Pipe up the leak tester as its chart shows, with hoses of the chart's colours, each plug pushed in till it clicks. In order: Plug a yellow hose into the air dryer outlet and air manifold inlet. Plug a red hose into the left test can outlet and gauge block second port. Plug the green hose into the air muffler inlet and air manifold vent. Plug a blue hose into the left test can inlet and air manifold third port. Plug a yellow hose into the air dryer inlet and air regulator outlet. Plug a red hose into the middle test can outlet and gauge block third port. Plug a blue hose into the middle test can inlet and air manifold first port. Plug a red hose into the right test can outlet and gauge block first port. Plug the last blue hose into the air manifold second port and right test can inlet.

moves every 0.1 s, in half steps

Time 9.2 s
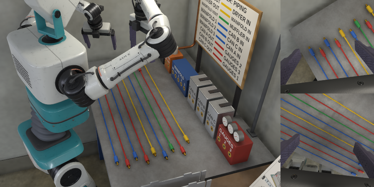C537 R504668539500600500558500419128e517613467 L453692602506591542599500485128e386625620

R498500501 B512499454
L497500500 B508500466
B505500480
L496498501
R497500503 L497500503
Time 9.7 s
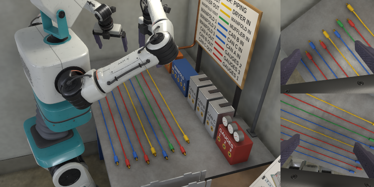C537 R511668532500600500551500414128e518613457 L465692599510591541597500477128e404625623

R498500501 L498500501
hold
hold
hold
hold
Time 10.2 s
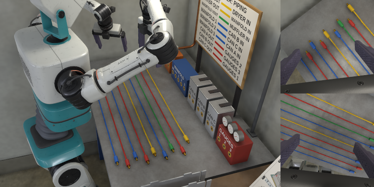C537 R511668532500600500551500414128e517613458 L464692599510591541597500477128e403625623

R506510492499508498460 L504504505500498500460
R514520483499518496460 L509508508500496500460
R521532475498526494460 L516514513500494500460
R527538470496532493500 L521518519500494500460
R530540467495534491460 L525522524500492500460
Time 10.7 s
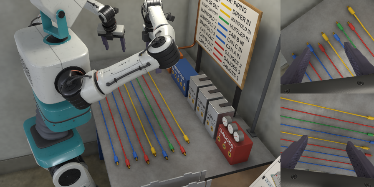C537 R516675526505600497531496405088e519614454 L468695603508591542598500481070e405627623

R529540466497534490460 L527524527500490500460
R528542464497534490460 L528526528500488500470
R528542464495536491460 L530526527502488499500
R529540466495536491460e503504485 L531526529502490499500
R529540466497534490460e502504483 L530526530500490500500
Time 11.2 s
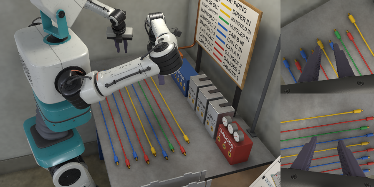C537 R524687516512599491496491400039e520617448 L476703611503591542600501492029e411631623

R528540464497534490479e503508485 L530526527499490498500
R528540464496536493500e504510489 L530526527500488497500
R527540467496536493500 L531526529502488499500
R529542466497534490500 L530528527500490500500
R528542464497534490500 L530526527500490500500
